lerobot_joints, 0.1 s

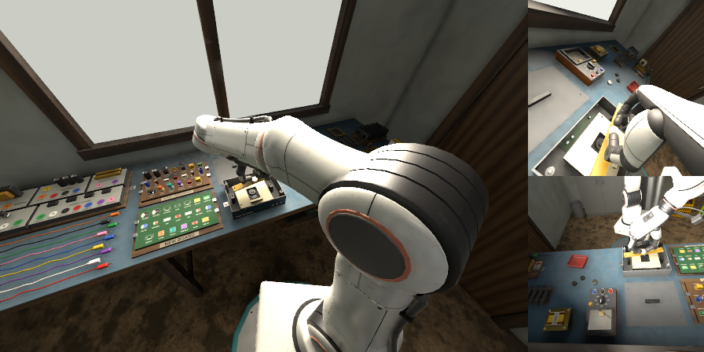R joints -43 7 105 -65 93 83, 498 232 98, 0 1 -100, 56 -83 -1, 9, tips 24 42 155, 26 80 158, 9 63 90, -14 60 80, -31 60 72. Torso joints 338. Base. Head 4 45. Camera 21 164 606, 70 5 -71, 8 -100 0
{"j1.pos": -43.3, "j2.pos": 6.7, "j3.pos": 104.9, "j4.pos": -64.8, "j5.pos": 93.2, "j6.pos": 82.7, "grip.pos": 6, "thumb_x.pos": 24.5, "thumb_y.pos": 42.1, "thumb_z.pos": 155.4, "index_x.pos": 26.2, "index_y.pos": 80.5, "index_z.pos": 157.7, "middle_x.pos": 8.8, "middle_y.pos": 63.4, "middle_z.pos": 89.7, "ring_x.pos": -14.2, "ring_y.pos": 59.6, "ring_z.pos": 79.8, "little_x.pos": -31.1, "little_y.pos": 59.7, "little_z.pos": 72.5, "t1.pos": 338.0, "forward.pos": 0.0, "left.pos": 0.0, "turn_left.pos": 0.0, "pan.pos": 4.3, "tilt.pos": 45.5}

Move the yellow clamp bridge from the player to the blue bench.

{"j1.pos": -40.1, "j2.pos": 3.3, "j3.pos": 107.9, "j4.pos": -64.8, "j5.pos": 91.9, "j6.pos": 81.2, "grip.pos": 0, "thumb_x.pos": 25.4, "thumb_y.pos": 52.5, "thumb_z.pos": 151.1, "index_x.pos": 27.4, "index_y.pos": 71.2, "index_z.pos": 152.4, "middle_x.pos": 8.8, "middle_y.pos": 63.3, "middle_z.pos": 89.7, "ring_x.pos": -14.8, "ring_y.pos": 60.6, "ring_z.pos": 79.5, "little_x.pos": -30.5, "little_y.pos": 59.5, "little_z.pos": 72.4, "t1.pos": 337.9, "forward.pos": -0.1, "left.pos": 0.0, "turn_left.pos": 0.0, "pan.pos": 4.4, "tilt.pos": 45.5}
